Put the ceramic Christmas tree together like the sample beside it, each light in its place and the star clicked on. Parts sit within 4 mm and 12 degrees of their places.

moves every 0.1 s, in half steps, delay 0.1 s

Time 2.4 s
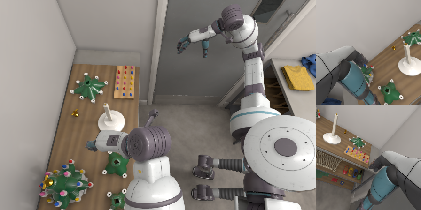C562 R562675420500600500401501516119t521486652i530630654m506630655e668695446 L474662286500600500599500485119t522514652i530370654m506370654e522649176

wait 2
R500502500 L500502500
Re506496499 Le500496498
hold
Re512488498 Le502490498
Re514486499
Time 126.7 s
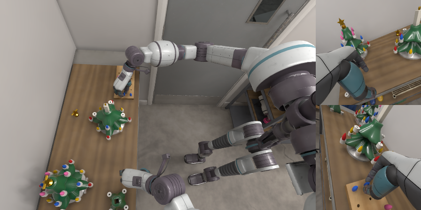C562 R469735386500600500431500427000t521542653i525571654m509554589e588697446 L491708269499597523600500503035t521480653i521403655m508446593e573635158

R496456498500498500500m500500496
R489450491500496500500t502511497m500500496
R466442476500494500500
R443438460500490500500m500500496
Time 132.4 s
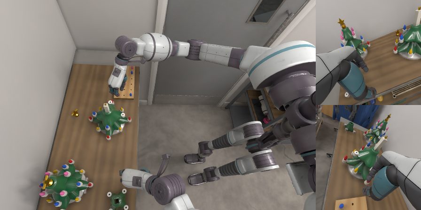C562 R468713377500600500453500412008t521538653i523578655m509554592e575692443 L491708269499597524600500503035t521480653i521403655m508446593e573635158

R550554537
R531552522
R513540509
R504520502
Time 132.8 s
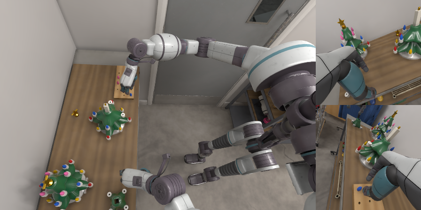C562 R479725386499600500453499412008t521538653i523578655m509554592e590693450 L491708269499597523600500503035t521480653i521403655m508446593e573635158

hold
hold
hold
R500516500500502498500
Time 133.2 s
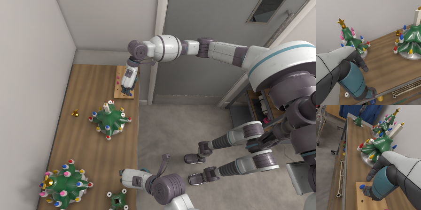C562 R479727386500600500453500412008t521538653i523578655m509554592e591693450 L491708269499597523600500503035t521480653i521403655m508446593e573634158

R500532500
R500538498
R500530500
R500518500
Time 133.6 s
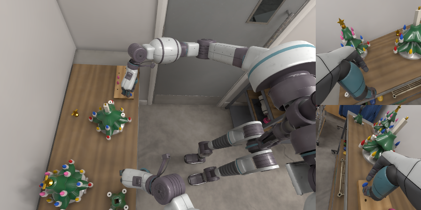C562 R479733386501600500452500412008t521538653i523578655m509554592e591695449 L491708269499597523600500503035t521480653i521403655m508446593e573635158

hold
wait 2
Ri500497500
Rt500504501i501494500
Ri501494500
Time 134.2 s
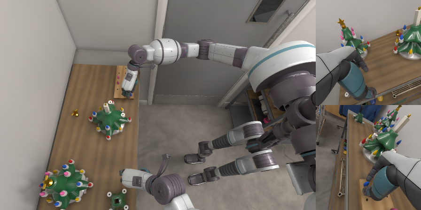C562 R479735386501600500452500412007t521538653i523578655m509554592e592696449 L491708269499597523600500503035t521480653i521403655m508446593e573635158

Rt500504500i501494500
Rt500506500i501494500
Rt500504499i500496499
Rt501508498i501492497m500500497
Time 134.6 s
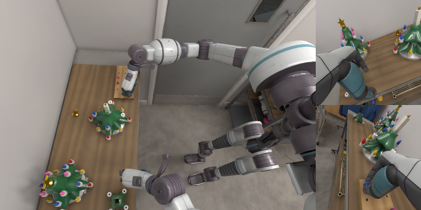C562 R479734386500600500452500412001t521542654i524572656m509554592e592696449 L491708269499597523600500503035t521480653i521403655m508446593e573635158

Rt501512496i502489495m500499496
R500498500
R500486500t501513496i502487496m500500496
R500474500m500500496
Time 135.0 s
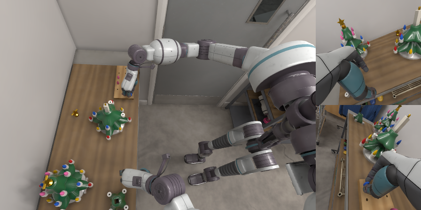C562 R479734386501600500452500412000t521543653i524571655m509553589e592696449 L491708269499597523600500503035t521480653i521403655m508446593e573635158

R500464500m500500496
R500458496m500500496
R496446476
R491436451m500500496
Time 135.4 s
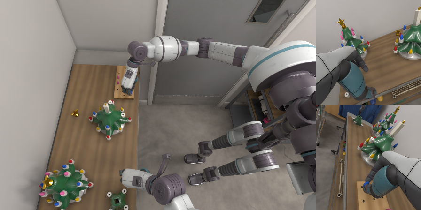C562 R479727386500600500452500412000t521543653i524571655m509554584e590693450 L491708269499597523600500503035t521480653i521403655m508446593e573635158

R489436431
R487442421
R486448415t502512497m500502498
R486450415
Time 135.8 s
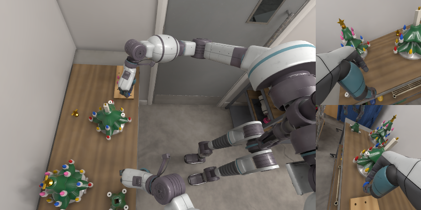C562 R477714373500600500452500412000t521543653i524571655m509554580e581692446 L491708269499597523600500503035t521480653i521403655m508446593e573635158

R486454413
R488458413
R488468417
R487480427
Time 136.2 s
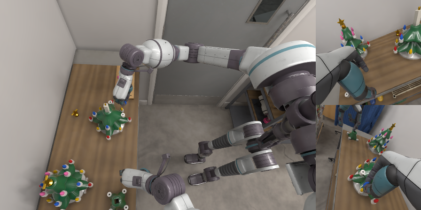C562 R474704354501600500452501412000t521543654i524571655m509556579e568693437 L491708269499597523600500503035t521480653i521403655m508446593e573634158

R492500447
R496518472
R499518490e503514486
hold
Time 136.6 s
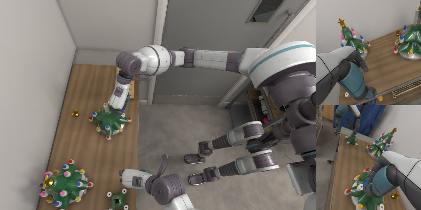C562 R472703342501600501452501412000t521543654i524571655m509556579e562695429 L491708269499597523600500503035t521480653i521403655m508446593e573635158

R500500500
hold
hold
hold
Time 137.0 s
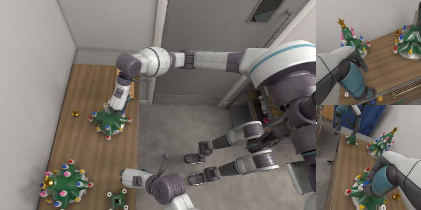C562 R472705342501600500452500412000t521543654i524571655m509556579e563696428 L491708269499597523600500503035t521480653i521403655m508446593e573634158

R500500500
R500504500
R500508498
R500510498
R500510500
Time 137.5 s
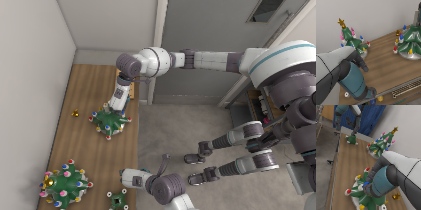C562 R472705342501600500452500412000t521543654i524571655m509556579e563697428 L491708269499597523600500503035t521480653i521403655m508446593e573634158

R500510500
R500510500
R500510500t503512496
R500510500
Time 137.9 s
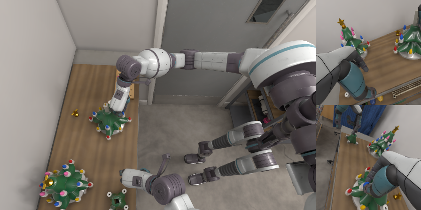C562 R472707342500600500452500412000t521543654i524571655m509556579e564697428 L491708269499597523600500503035t521480653i521403655m508446593e573634158

R500510500
hold
R500502500
hold
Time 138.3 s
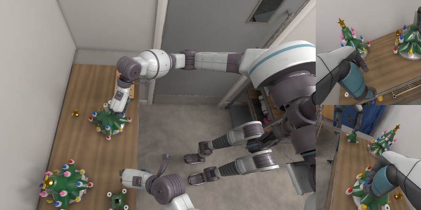C562 R472709342500600500452500412000t521543653i524571655m509556579e564698428 L491708269499597523600500503035t521480653i521403655m508446593e573634158

hold
Rt501506498i501494498
Rt499500500i500499500
Rt500499500i500501500
hold
Rt501500500i500501500
Rt501499500i500501500
Rt500495500i499505500m500500501
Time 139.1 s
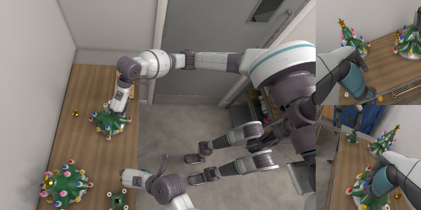C562 R472709342500600500452500412003t521541654i524573656m509556579e564698428 L491708269499597523600500503035t521480653i521403655m508446593e573634158

Ri499506499m500501504
Rt500497500i500504500m500500506
Rt500501500i500502500m500499510
R500488500
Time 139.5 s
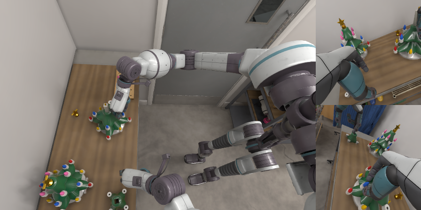C562 R472709342500600500452500412010t521537654i523578655m509556582e564698428 L491708269499597523600500503035t521480653i521403655m508446593e573634158

R500466500m499501504
R503456518498506498500i500499500m499500503
R507468551492518495500
R511488579488528495500
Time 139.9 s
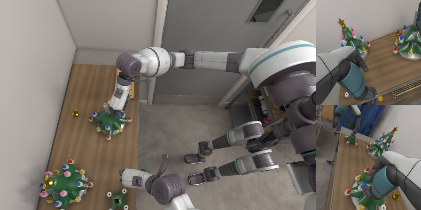C562 R472704343501600500451500413008t521538654i524578655m508556590e563696429 L491708269499597523600500503035t521480653i521403655m508446593e573634158

R510506593488532495500m500499502
R506518595488534493500
R502526592488534493500
R500530590488534493500e568508537
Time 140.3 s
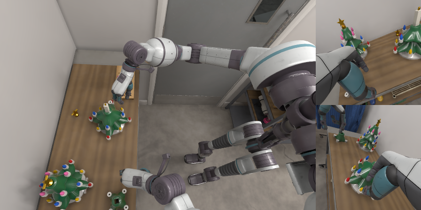C562 R474704361504599490433496426007t521538654i524578655m508554593e576695440 L491708270499597523600500503035t521480653i521403655m508446593e573634158

R500530588488534493500e566508530
R502532588488532493500e564506526
R502532590490532495500e563504524
R502538588490534495500
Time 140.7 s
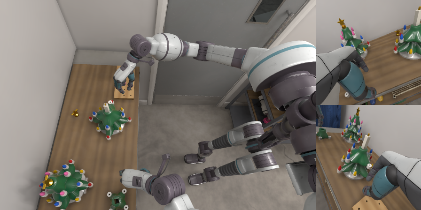C562 R474709377506598481418494443007t521538654i524578655m508554593e590697447 L491708269499597524600500503035t521480653i521403655m508446593e574634158

R502536586488534493500
R502532588488534493500
R504534588490534493500
R506532589490534495500
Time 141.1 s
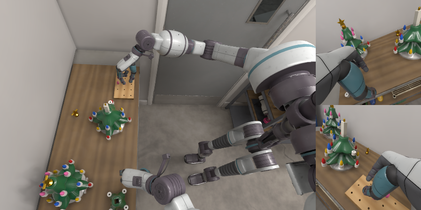C562 R475716396504596471406494466007t521538654i524578655m508554593e602698451 L491708269499597523600500503035t521480653i521403655m508446593e573634158

R508528591490534495500
R512526589490532495500
R516522585490532493500e542512499
R517520571490528493500
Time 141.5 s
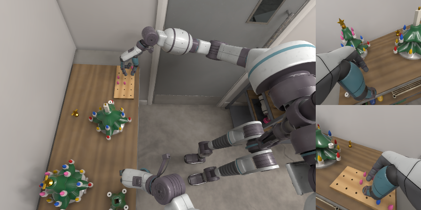C562 R476723418499592462400497494007t521538654i524578655m508554593e612699452 L491708269499597523600500503035t521480653i521403655m508446593e573634158

R515520551494520496500
R508516531498512498500
hold
R500502500
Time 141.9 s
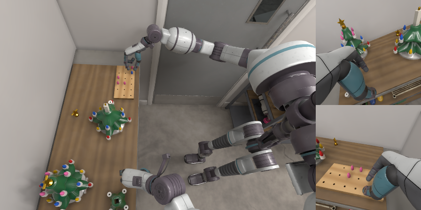C562 R479727429496590457400500510007t521538654i524578655m508554593e618702452 L491708269499597523600500503035t521480653i521403655m508446593e573635158

R500500498
hold
hold
R500516500
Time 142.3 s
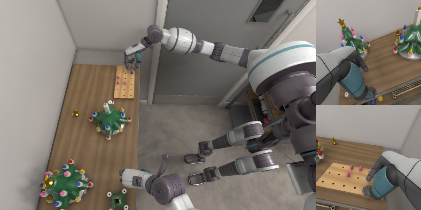C562 R479728430496591458401501510007t521538654i524578655m508554593e619702452 L491708269499597523600500503035t521480653i521403655m508446593e573635158

R502534500
R502540498
R500530500
R500518500
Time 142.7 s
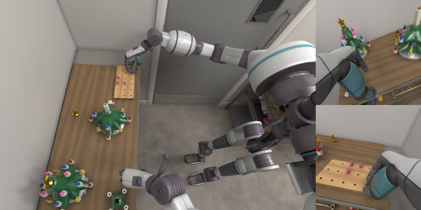C562 R479734429496590458401501510007t521538654i524578655m508554593e620704450 L491708269499597523600500503035t521480653i521403655m508446593e573635158

hold
hold
hold
Rt500504500i500495500
Rt500506500i501493500
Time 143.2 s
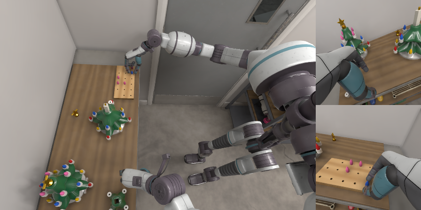C562 R479735429496591458401500510007t521539654i524577655m508554593e620704450 L491708269499597523600500503035t521480653i521403655m508446593e573635158

Rt500506500i501493500
Rt500503500i500497500
Rt501504498i501494498m500500499
Rt501508497i502490496m500500496
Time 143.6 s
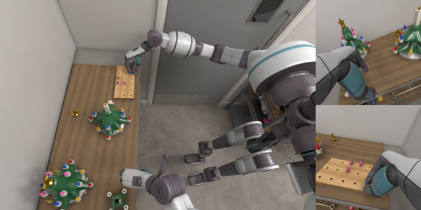C562 R479735429496591458401500510001t521542654i524573656m508554593e620704450 L491708269499597523600500503035t521480653i521403655m508446593e573635158

Rt501512496i502487495
Ri501489496m501500496
R500492500m501500496
R500480500m500500496
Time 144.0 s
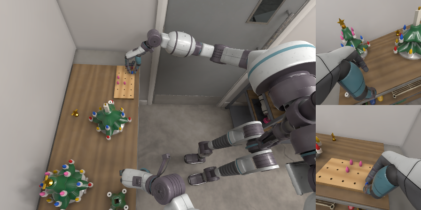C562 R479735429496591458401501510000t521542653i524571655m509554588e620704450 L491708269499597523600500503035t521480653i521403655m508446593e573635158

R500466500m500500496
R498458498
R493450482t503512497m500500496
R483442455
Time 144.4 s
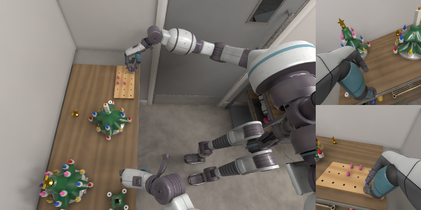C562 R479728429496591458401500510000t521542653i524571655m509554584e619702451 L491708269499597523600500503035t521480653i521403655m508446593e573635158

R475442430m500500496
R470450416
R468458412m500501498
R466460410
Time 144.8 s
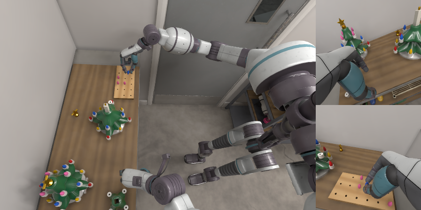C562 R475718416496591458401501510000t521543653i524571655m509554580e611700452 L491708269499597523600500503035t521480653i521403655m508446593e573635158

R466462410
R466464408e438512468
R468468408e436516462
R466470406
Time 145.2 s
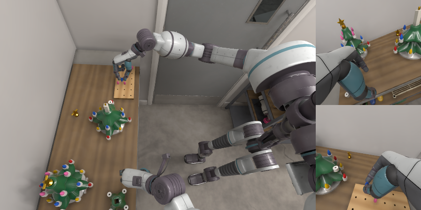C562 R467708394496591458401501510000t521543653i524571655m509555579e599701447 L491708269499597523600500503035t521480653i521403655m508446593e573634158

R466472406
R464472407
R466480410
R470490416
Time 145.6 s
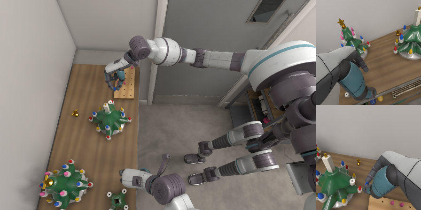C562 R460703376496591458401501510000t521543653i524571655m509555579e584704438 L491708269499597523600500503035t521480653i521403655m508446593e573634158

R476504434
R485518459
R493522480
hold
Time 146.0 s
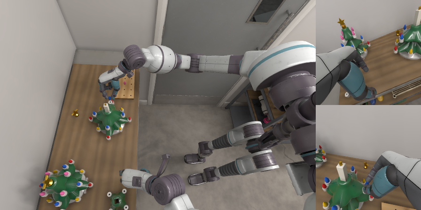C562 R455704362497591458400501510000t521543653i524571655m509555579e575706429 L491708269499597523600500503035t521480653i521403655m508446593e573634158

R502504500
hold
hold
hold
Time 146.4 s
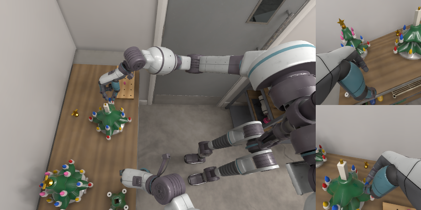C562 R455705361496591458401501510000t521543653i524571655m509555579e576707428 L491708269499597523600500503035t521480653i521403655m508446593e573634158

hold
R498502502
R498506502
R498508500
R500510500t503513496i501490497m500501499
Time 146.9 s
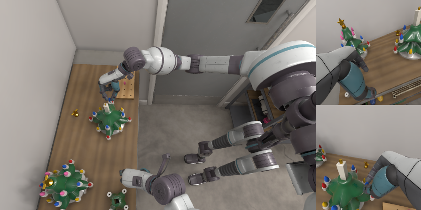C562 R455706361496591458401501510000t521543653i524571655m509555579e576707428 L491708269499597523600500503035t521480653i521403655m508446593e573635158

R500510500
R500510500
R500508500
R500510500
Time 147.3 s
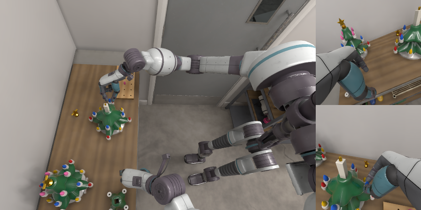C562 R455708361496591458401501510000t521543653i524572655m509556578e577708428 L491708269499597523600500503035t521480653i521403655m508446593e573635158

R500510500
R500510500
R500506500
hold
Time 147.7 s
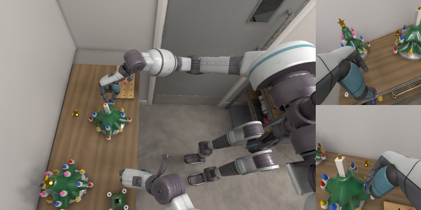C562 R455710361496591458401500510000t521543653i524572655m509556578e577708428 L491708269499597523600500503035t521480653i521403655m508446593e573635158

hold
Rt502509498i501492498
Rt501503499i501497499
Rt500499500i500500499
Ri500501500
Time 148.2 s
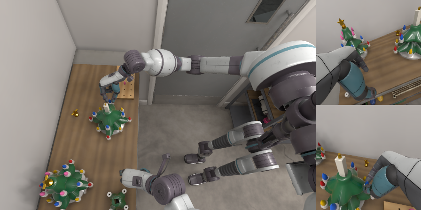C562 R455710361496591458401500510001t522543653i524572655m509556578e578708428 L491708269499597523600500503035t521480653i521403655m508446593e573635158

Rt500499500
Ri500501500
Rt500497500i499502500
Rt500495500i499504500
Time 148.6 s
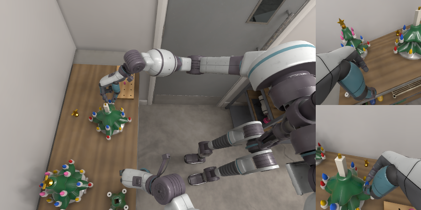C562 R455710361496591458401500510004t521541653i524574655m509556578e578708428 L491708269499597523600500503035t521480653i521403655m508446593e573635158

Rt500496500m500500502
Rt500499500m500499506
R500496500m500499505 L498500498
R500478500m500500506 L493502489498498500500
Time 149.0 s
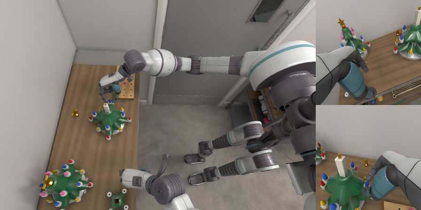C562 R455710361496591458401500510009t521537653i523578655m509556581e578708428 L491708269499597523600500503035t521480653i521403655m508446593e573635158

R502458504m500501505 L485506479498494500500
R504458530504510498500m500499508 L478508466498492500500
R506474559508520497500m500498505 L475510458496490500500
R509502579510524497500m500499504 L469510454496488500500
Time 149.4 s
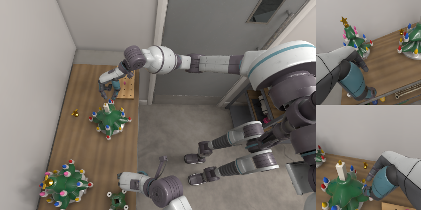C562 R455704362496591458401500511009t521538653i523578656m509556587e576706430 L489709266498597522600500506035t521480653i521403655m508446593e574635157

R510526589510526497500 L465512450494486500500e502496498
R510540593512528495500 L464516445494486500500e502494498
R508542591512528495500 L464514445494486500500
R508546589512528495500 L466520446494486500500
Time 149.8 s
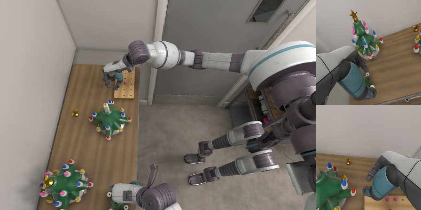C562 R457707382491594467405502532008t521538653i523578656m509554592e582704436 L481712254497598519599500516035t521480653i521403655m508446593e575634156

R508550585512528495500m500500501 L467522450494486500500
R509554577512526497500 L473522460496488500500
R508554565510524497500 L478524468496490500500
R505552542508518497500 L487528481496492500500
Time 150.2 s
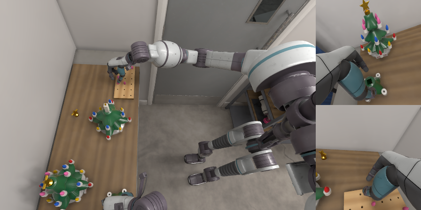C562 R458716399489596476412502548008t521538653i523578656m509554593e589705440 L475716244496599515597500525035t521480653i521403655m508446593e576636156

R501546520506512498500 L495526492e494506506
R500528506 L498516498
R500510500502502500500
hold
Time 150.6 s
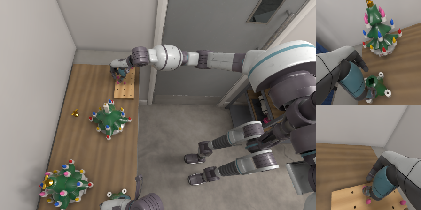C562 R459727407488598482419501558008t521538653i523578656m509554593e592707439 L473721240496599513596500529035t521480653i521403655m508446593e575637157

hold
R500500500 L500516500
L500532500
L500536500
